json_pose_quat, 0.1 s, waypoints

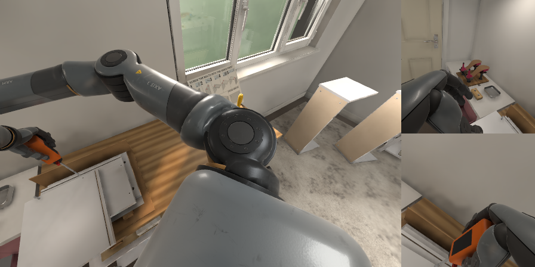R 706 -72 1065, 1 0 -100, 84 -54 1, 35, tips 6 22 122, 26 70 125, 6 76 125, -14 67 121. L 522 170 1137, 52 -48 -71, -67 -74 0, 49, tips 17 -14 124, 27 -80 125, 6 -80 125, -16 -81 121. Base. Head -64 49. Camera 85 -69 1486, 28 -59 -76, -90 -43 0
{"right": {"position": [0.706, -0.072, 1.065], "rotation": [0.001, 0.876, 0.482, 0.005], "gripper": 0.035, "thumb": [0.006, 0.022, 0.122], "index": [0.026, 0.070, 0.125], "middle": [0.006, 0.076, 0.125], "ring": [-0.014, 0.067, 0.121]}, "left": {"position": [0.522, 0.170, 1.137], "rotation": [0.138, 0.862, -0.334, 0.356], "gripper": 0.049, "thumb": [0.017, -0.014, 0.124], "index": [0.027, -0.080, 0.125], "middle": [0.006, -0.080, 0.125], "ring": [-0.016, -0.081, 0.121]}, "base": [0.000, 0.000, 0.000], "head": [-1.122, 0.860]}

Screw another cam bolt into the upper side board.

{"right": {"position": [0.706, -0.070, 1.054], "rotation": [0.002, 0.875, 0.484, 0.007], "gripper": 0.020, "thumb": [0.015, 0.055, 0.112], "index": [0.024, 0.050, 0.118], "middle": [0.006, 0.062, 0.120], "ring": [-0.015, 0.067, 0.121]}, "left": {"position": [0.522, 0.169, 1.137], "rotation": [0.139, 0.862, -0.333, 0.357], "index": [0.026, -0.079, 0.125]}, "base": [0.000, 0.000, -0.001], "head": [-1.108, 0.860]}
